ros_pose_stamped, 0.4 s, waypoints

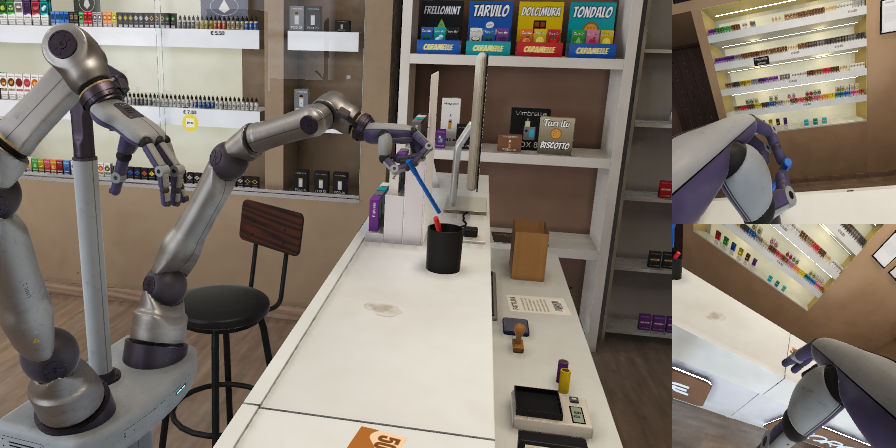R 319 -290 273, 0 0 -100, 100 -9 0, 106, tips 16 -12 136, 28 115 137, 6 116 138, -18 116 134. L 657 218 244, 51 -36 -79, -85 -37 -38, 0, tips 17 -38 113, 24 -60 113, 5 -33 86, -11 -28 76. Camera 940 -1204 516, -30 92 -26, 95 31 2
right_pose: {position: {x: 0.3189, y: -0.2898, z: 0.2730}, orientation: {x: 0.738, y: 0.675, z: 0.000, w: 0.001}}
right_gripper: {position: 0.1056}
right_thumb: {thumb_x: 0.0164, thumb_y: -0.0122, thumb_z: 0.1357}
right_index: {index_x: 0.0284, index_y: 0.1147, index_z: 0.1373}
right_middle: {middle_x: 0.0055, middle_y: 0.1158, middle_z: 0.1379}
right_ring: {ring_x: -0.0176, ring_y: 0.1158, ring_z: 0.1339}
left_pose: {position: {x: 0.6567, y: 0.2184, z: 0.2439}, orientation: {x: -0.762, y: 0.559, z: -0.327, w: 0.006}}
left_gripper: {position: 0.0000}
left_thumb: {thumb_x: 0.0174, thumb_y: -0.0380, thumb_z: 0.1131}
left_index: {index_x: 0.0239, index_y: -0.0600, index_z: 0.1135}
left_middle: {middle_x: 0.0055, middle_y: -0.0329, middle_z: 0.0862}
left_ring: {ring_x: -0.0109, ring_y: -0.0283, ring_z: 0.0762}

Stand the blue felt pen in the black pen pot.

right_pose: {position: {x: 0.3188, y: -0.2900, z: 0.2730}, orientation: {x: 0.738, y: 0.675, z: 0.000, w: 0.001}}
left_pose: {position: {x: 0.6626, y: 0.2708, z: 0.2309}, orientation: {x: -0.793, y: 0.503, z: -0.343, w: -0.023}}
left_gripper: {position: 0.0011}
left_thumb: {thumb_x: 0.0176, thumb_y: -0.0390, thumb_z: 0.1119}
left_index: {index_x: 0.0239, index_y: -0.0579, index_z: 0.1127}
left_middle: {middle_x: 0.0055, middle_y: -0.0330, middle_z: 0.0864}
left_ring: {ring_x: -0.0109, ring_y: -0.0284, ring_z: 0.0756}
